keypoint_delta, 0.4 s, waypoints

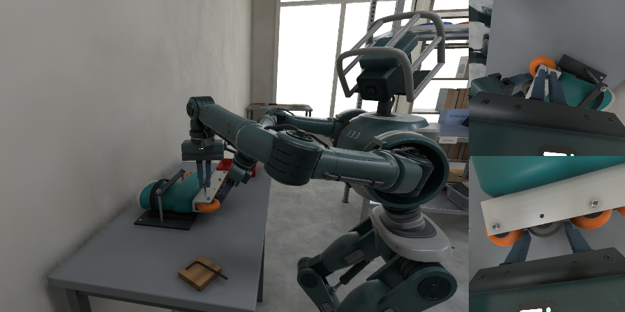R -39 370 751, -48 87 9, 19 0 98, 63. L -86 288 659, 0 100 0, -100 0 -3, 9. Base. Camera 438, 0 30 95, 100 1 0

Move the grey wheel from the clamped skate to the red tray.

R498500500500500500500500500 L500500500509500500492500500 B500500500
